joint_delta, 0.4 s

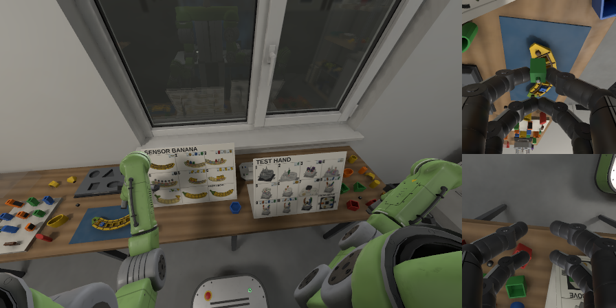R joints 61 3 74 35 116 149 -41, 298 -615 143, -7 0 -100, -14 99 1, 22, tips 18 -19 147, 18 19 147, -18 19 147, -18 -19 147. L joints 11 -13 59 75 83 156 94, 448 381 136, -6 45 -89, -99 -10 1, 11, tips 18 12 147, 18 -15 146, -18 -6 145, -18 5 146. Torso joints 663. Base. Camera 112 -9 750, 68 -7 -73, -10 -100 0

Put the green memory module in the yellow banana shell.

R442626393426482346377499i500500500m500500500r500500500 L660526407569712301472489t500491496i500514494m500512494r500487494 T498 B500500500
